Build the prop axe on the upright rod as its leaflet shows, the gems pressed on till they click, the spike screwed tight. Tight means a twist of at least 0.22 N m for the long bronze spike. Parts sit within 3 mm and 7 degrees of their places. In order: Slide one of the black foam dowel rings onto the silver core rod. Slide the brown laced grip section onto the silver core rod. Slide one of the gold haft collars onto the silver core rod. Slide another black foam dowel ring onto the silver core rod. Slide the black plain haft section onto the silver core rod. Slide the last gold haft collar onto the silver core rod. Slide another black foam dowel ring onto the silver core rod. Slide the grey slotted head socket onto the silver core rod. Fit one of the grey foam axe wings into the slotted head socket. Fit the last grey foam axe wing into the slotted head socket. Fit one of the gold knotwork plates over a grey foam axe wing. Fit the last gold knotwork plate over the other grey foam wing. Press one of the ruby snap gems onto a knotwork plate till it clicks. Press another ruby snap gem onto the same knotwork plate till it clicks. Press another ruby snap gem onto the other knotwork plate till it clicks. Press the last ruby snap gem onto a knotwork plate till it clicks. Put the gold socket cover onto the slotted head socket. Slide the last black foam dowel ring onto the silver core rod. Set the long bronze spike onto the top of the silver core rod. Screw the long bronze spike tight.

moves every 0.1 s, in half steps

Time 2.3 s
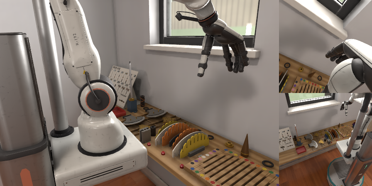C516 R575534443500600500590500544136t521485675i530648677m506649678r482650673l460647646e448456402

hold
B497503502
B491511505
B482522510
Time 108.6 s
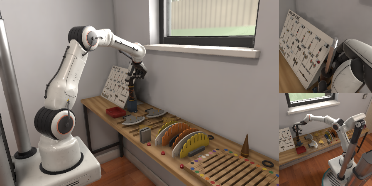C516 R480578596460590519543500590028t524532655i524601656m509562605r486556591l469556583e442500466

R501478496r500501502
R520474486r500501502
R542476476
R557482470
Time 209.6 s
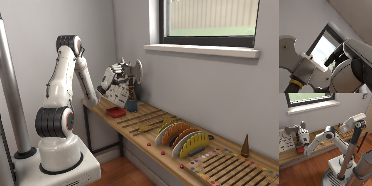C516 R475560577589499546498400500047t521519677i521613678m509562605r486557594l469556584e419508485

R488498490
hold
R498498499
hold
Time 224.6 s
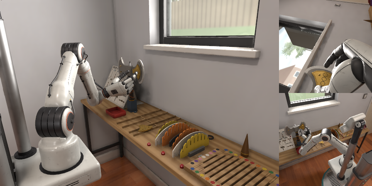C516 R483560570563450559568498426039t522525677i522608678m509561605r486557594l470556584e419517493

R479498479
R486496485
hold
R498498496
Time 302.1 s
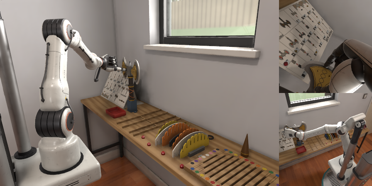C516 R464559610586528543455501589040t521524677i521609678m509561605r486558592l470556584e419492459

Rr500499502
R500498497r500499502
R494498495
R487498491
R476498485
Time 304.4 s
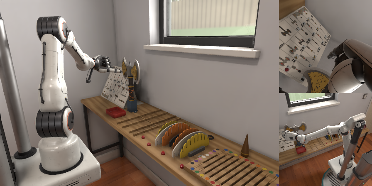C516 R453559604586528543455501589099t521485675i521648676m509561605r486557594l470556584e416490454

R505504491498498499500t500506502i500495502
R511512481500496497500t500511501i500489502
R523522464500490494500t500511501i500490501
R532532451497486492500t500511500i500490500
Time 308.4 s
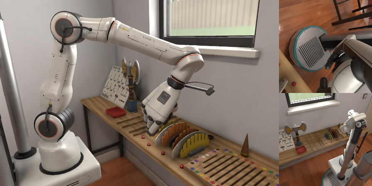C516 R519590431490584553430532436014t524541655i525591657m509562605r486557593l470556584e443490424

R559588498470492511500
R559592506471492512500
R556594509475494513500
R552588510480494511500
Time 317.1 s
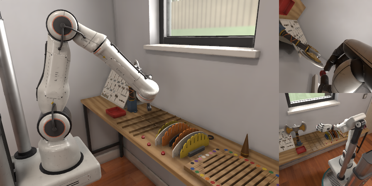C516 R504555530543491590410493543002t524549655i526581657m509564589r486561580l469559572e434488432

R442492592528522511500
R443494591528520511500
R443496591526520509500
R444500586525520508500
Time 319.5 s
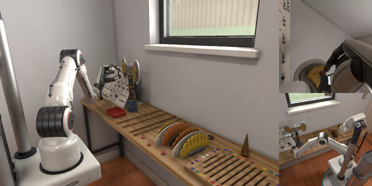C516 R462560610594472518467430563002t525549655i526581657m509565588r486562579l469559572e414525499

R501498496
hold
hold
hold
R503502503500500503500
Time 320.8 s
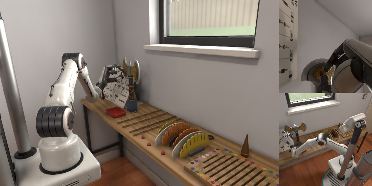C516 R467563614597476510475429566002t524549655i526581657m509565588r485561579l469559572e415530502

R513498509500518500500
R510498506500514500500
R506498502500508500500t501506497i501494497
Rt501507497i501493497
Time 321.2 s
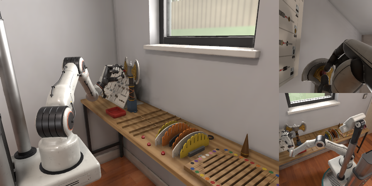C516 R469562615597476501482429568002t524549655i526581657m509565588r485561579l469559572e414535505

R501500498t502508496i502492496
R501500498500500500500t502509496i502491496
Rt502510495i502490495
Rt502511495i502489494
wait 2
R503498497
hold
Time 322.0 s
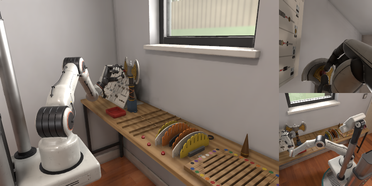C516 R469562615597476501482429568002t525550655i526581657m509565588r485561579l469559572e414535505

hold
hold
hold
hold
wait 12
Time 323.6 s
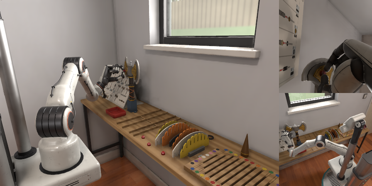C516 R469562615597476501482429568002t525550655i526581657m509565588r485561579l469559572e415535505

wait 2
R498500496500498500500
R497500495500494500500
R495498490500488500500
R491498487500484500500
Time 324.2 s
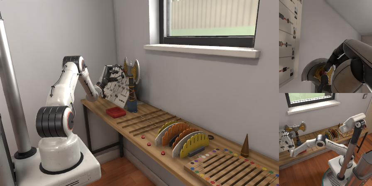C516 R468563615597476506479429567002t525550655i526581657m509565588r485561579l469559572e415533504

R487498481500480500500
R486498480500476500500
R489498480500478500500
R490498484500482500500
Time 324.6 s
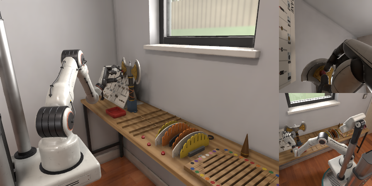C516 R465563612595476522468429563002t525550655i526581657m509565588r485561579l469559572e416525499

R494498489500488500500
R497496492500494500500
Rt501510495i501490495
Rt501506497i501494497
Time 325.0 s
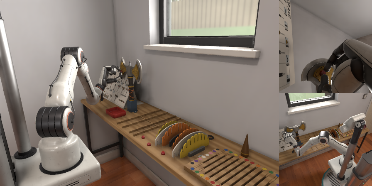C516 R464563611593476528464430561002t525550655i526581657m509565588r485561579l469559572e417522497

R500498497t501505498i501495498
hold
Rt501504498i501496498
Rt500501499i500499499
Rt500499500i500501500
Ri500502500
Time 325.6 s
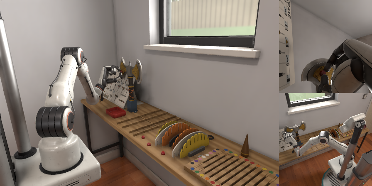C516 R464563611593476528464430561003t525549655i526582657m509565588r485561579l469559572e417522497

Rt500498500i500503500
Rt500497500i499503500
Rt500492500i499508500m500498507r500497506l501498505
Rt500494500i499507500m500499508r500498505l501498504
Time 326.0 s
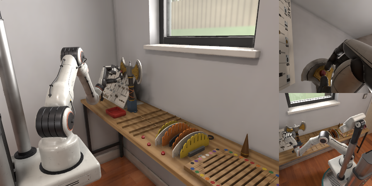C516 R464563611593476528464430561011t525543655i525589657m509563593r485559583l469557575e417522497

Rm500499508r500497509l501498508
Rm499500508r500500506l501499504
Rm499499507r500501505
Rm500499506r500500503l501500502
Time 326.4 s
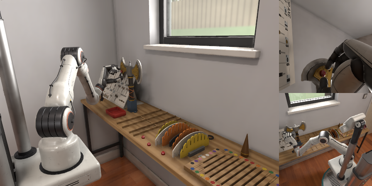C516 R464563611593476528464430561014t524541655i525592657m509562603r486559590l469556580e417522497

R498498496m500500503
R492498491m500500502r500499502l500500502
R483496486r500499502l500500503
R470496477
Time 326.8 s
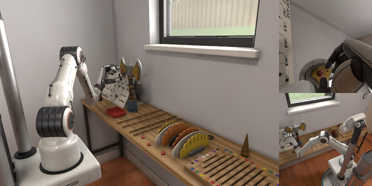C516 R462563609593476528464430561014t524541655i525592657m509562605r486557593l469556584e416521497

R460498470
R464498474
R479498482
R489498491
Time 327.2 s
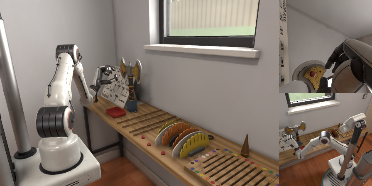C516 R455563604593476528464430561014t524541655i525592657m509562605r486557593l469556584e412519495

hold
hold
hold
R502500491498498499500
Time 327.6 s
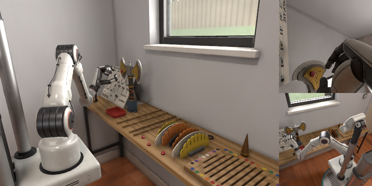C516 R455563604593476528464430561014t525541655i525592657m509562605r486557594l469556584e412519495

R506504484494494500500
R509508474489490501500
R514512462483486501500
R518518452477482502500
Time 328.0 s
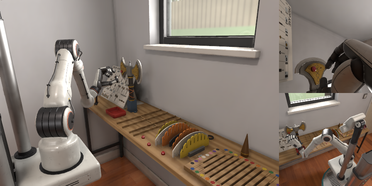C516 R457566599590480539458436565014t525541655i525592657m509562605r486557594l469556584e415513489

R523522446472480502500
R524524442469480502500
R525522440469480502500
R525522440470478504500
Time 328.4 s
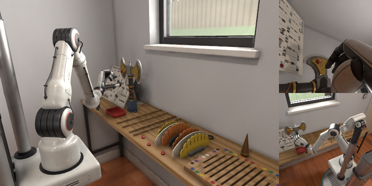C516 R461571589584490554449450570014t525541655i525592657m509562605r486557594l469556584e421501475

R525522440470478504500
R526524443470478504500
R526524443468478504500
R524522444468478504500
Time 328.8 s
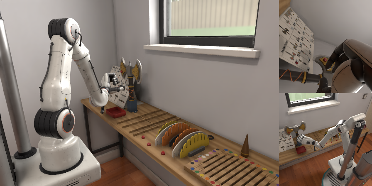C516 R466578575572507569436467570014t525541655i525592657m509562605r486557594l469556584e426492458

R526520443468478504500
R526522443469478505500
R526522446469478505500
R524522447469478502500
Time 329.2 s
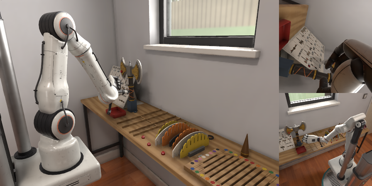C516 R470585563559525577425481564014t525541655i525592657m509562605r486557594l469556584e426488442

R526520448469480502500
R526520448468480504500
R528520450468480504500
R528522450468480504500
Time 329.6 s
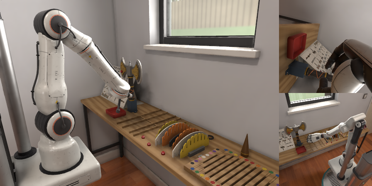C516 R475591552546544577416494553014t525541655i525592657m509562605r486557594l469556584e425487434

R526522451468478504500
R528522450468478504500
R526522451468480504500
R525522453468480504500
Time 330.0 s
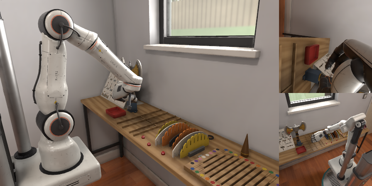C516 R480597540532562572408503539014t525541655i525592657m509562605r486557594l469556584e428487434

R524522454467478501500
R525522453467478501500
R524524454466480502500
R524524454466478502500
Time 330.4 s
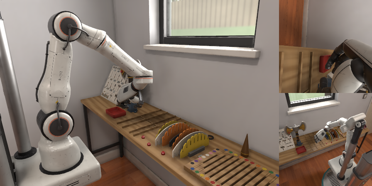C516 R485604529520578560403509521014t525541655i525592657m509562605r486557594l469556584e434489438

R524524454468478504500
R522526453468478504500
R522526456467478501500
R522524456467478501500
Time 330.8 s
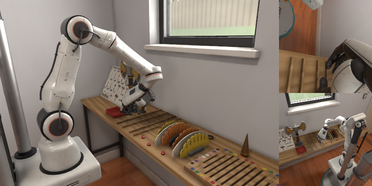C516 R489610517510590542400510502014t525541655i525592657m509562605r486557594l469556584e443492443

R521524455467478501500
R519526456467478501500
R521528457467478501500
R521528457469478502500
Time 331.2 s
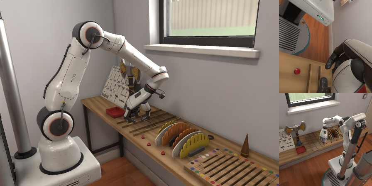C516 R494617505503598521402506484014t525541655i525592657m509562605r486557594l469556584e451497450

R517526459469478502500
R514522462473480501500
R512520471477484499500
R507514480484490500500
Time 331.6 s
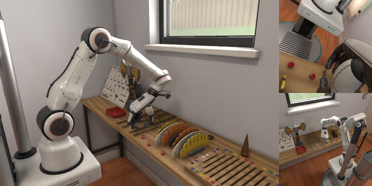C516 R497622497500600503405501470014t525541655i525592657m509562605r486557594l469556584e457502456

R502508489489494501500
R502502494494496500500
R498500499
hold
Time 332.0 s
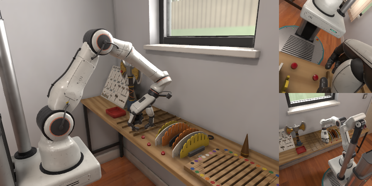C516 R498623495500600500405500468014t525541655i525592657m509562605r486557594l469556584e458503458

hold
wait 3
R498500499
hold
hold
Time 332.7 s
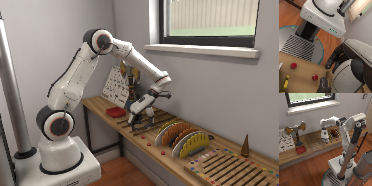C516 R498623496500600500405500468014t525541655i525592657m509562605r486557594l469556584e458503458

R498498499
hold
R500500497
R501506496
R504518493
R505530488
